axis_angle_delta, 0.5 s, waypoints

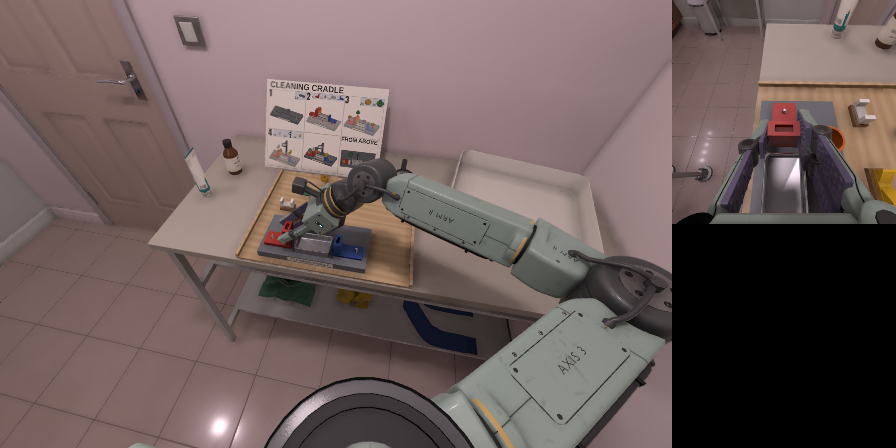R 623 239 72, -4 71 -71, 100 7 1, 31. Camera 232 21 569, 65 18 -74, 26 -96 0

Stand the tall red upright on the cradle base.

position: 0.1 0.1 -0.4; rotation: -0.26 0.96 0.00 0.5; gripper: 2.1
